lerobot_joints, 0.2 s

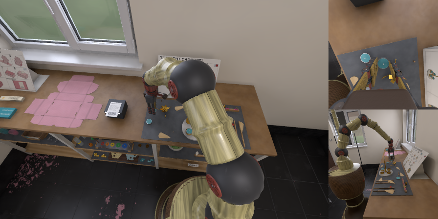R joints -26 24 31 79 0 45 -49, 597 279 75, 0 0 -100, 97 -26 0, 36. Torso joints 185. Base. Camera 51 198 864, 57 1 -82, 2 -100 0
{"j1.pos": -26.0, "j2.pos": 23.9, "j3.pos": 30.9, "j4.pos": 79.4, "j5.pos": 0.3, "j6.pos": 45.1, "j7.pos": -49.0, "grip.pos": 27, "t1.pos": 184.6, "forward.pos": 0.0, "left.pos": 0.0, "turn_left.pos": 0.0}

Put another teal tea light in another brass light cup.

{"j1.pos": -22.2, "j2.pos": 18.6, "j3.pos": 30.9, "j4.pos": 83.4, "j5.pos": 0.4, "j6.pos": 46.7, "j7.pos": -52.9, "grip.pos": 1, "t1.pos": 184.7, "forward.pos": 0.0, "left.pos": 0.0, "turn_left.pos": 0.0}
